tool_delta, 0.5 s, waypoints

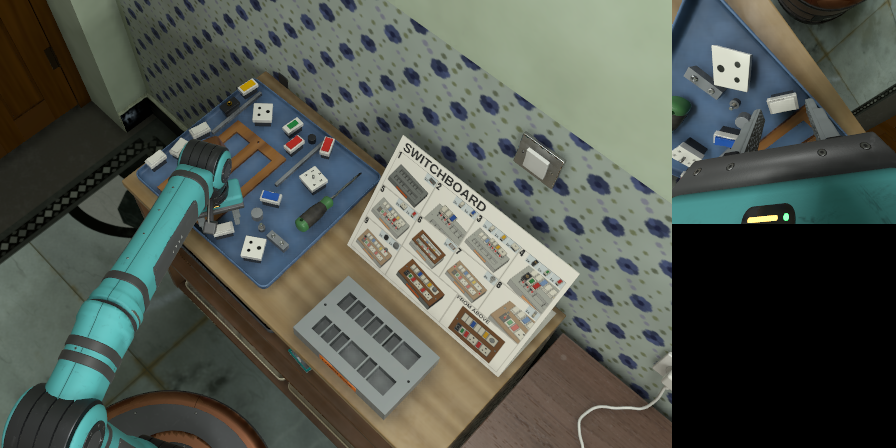R -243 1438 777, 0 100 0, -96 0 -27, 58. Camera 1500, 0 88 47, 100 0 0

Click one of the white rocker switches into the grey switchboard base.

R500499525500500500500
